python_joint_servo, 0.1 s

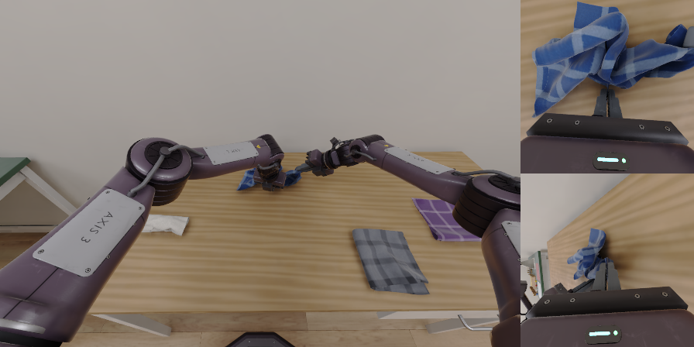R joints 79 37 -97 58 -34 26 -51, 706 -163 893, 37 62 -69, 0 -74 -67, 2. L joints 89 -7 -122 47 -50 7 -45, 654 -47 841, 32 -10 -94, -30 -95 0, 3. Torso joints 730. Base. Head 0 45. Camera 140 -3 1443, 70 0 -71, 0 -100 0
right.servo_j([1.374, 0.648, -1.690, 1.013, -0.590, 0.447, -0.893])
right.gripper.move(0.002)
left.servo_j([1.552, -0.128, -2.124, 0.816, -0.879, 0.116, -0.788])
left.gripper.move(0.003)
torso.move(0.730)
base.move(0.000, 0.000, 0.000)
head.move(-0.002, 0.786)

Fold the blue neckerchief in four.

right.servo_j([1.417, 0.687, -1.692, 1.143, -0.624, 0.291, -0.813])
right.gripper.move(0.004)
left.servo_j([1.617, -0.065, -2.091, 0.958, -0.923, 0.110, -0.778])
left.gripper.move(0.004)
head.move(-0.001, 0.786)
